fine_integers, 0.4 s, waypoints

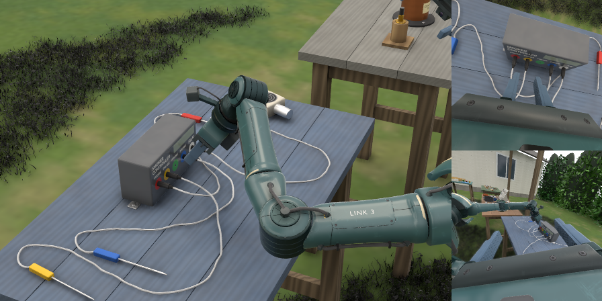R 405 -115 350, 9 99 -7, 91 -6 42, 110. L 605 362 119, 54 22 -81, 37 -93 0, 30. Base. Camera -410 1193 991, 62 -56 -55, -68 -74 -1
40510,-11467,35001,-10989,-15537,-15397,11000,60546,36207,11878,-28314,-5505,-9080,3024,0,0,0

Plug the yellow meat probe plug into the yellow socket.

40511,-11463,35001,-10994,-15538,-15398,11000,56208,34391,16089,-28100,-5560,-9444,3024,-4,-2,1
